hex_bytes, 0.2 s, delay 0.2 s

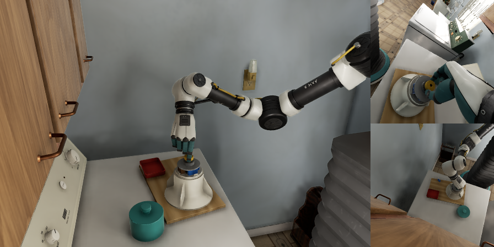R 10 468 796, 0 100 0, -2 0 -100, 13, tips 15 28 124, 15 66 125, 7 45 63, -10 42 56, -22 42 50. Base. Camera 634, 0 40 91, 100 0 0

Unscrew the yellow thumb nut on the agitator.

8078047F67FD7FE7F6FFF800800800800800800800800800800800800800800800800800800
